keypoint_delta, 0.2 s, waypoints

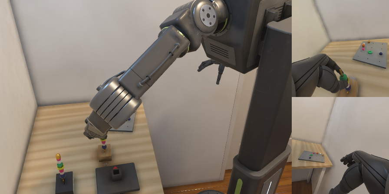R 272 676 1148, -49 86 -14, -76 -34 55, 81, tips 13 -10 103, 18 89 104, 3 90 105, -11 90 102, -24 88 86. L -174 772 868, 27 91 31, 76 0 -65, 7, tips 13 -26 104, 13 -53 106, 5 -38 54, -9 -35 49, -18 -35 44. Base. Camera 882, 0 57 82, 100 1 0

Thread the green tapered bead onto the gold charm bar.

R500500501500501500500501500t500500500 L500501501495501503505501494t501494499i501507497m500500500r501501501l500500500 B500500500
